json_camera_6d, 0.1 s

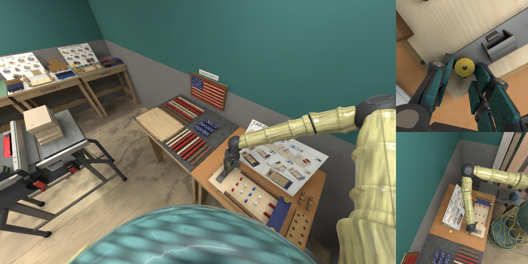R 204 223 880, 0 69 72, -100 -4 3, 34. Base. Camera 1684, 0 -69 -72
{"arm": {"position": [0.204, 0.223, 0.880], "rotation": [-0.045, 0.718, -0.694, -0.999, -0.036, 0.028], "gripper": 0.034}, "base": [0.000, 0.000, 0.000]}

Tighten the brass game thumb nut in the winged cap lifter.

{"arm": {"position": [0.196, 0.225, 0.879], "rotation": [0.413, 0.654, -0.634, -0.911, 0.294, -0.290], "gripper": 0.034}, "base": [0.000, 0.000, 0.000]}
